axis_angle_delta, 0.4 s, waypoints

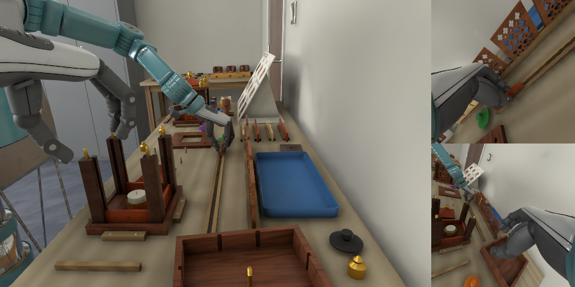R 423 -206 1058, 2 36 -93, 74 62 26, 47, tips 15 16 124, 24 78 126, 6 78 126. L 529 325 844, 9 9 -99, -100 -1 -9, 4, tips 15 -35 125, 24 -53 126, 7 -54 126. Base. Camera 590 -494 1153, -9 94 -34, 100 8 -5

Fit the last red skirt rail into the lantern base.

right position: 0.0 0.0 0.0; gripper: 4.7; thumb: 0.0 0.0 0.0; index: 0.0 0.1 0.0; middle: 0.0 0.1 0.0
left position: 0.0 0.0 2.1; gripper: 0.0; thumb: 0.1 -1.7 -0.5; index: -0.2 0.6 -0.3; middle: -0.1 0.5 -0.3
base: 0.0 0.0 0.0
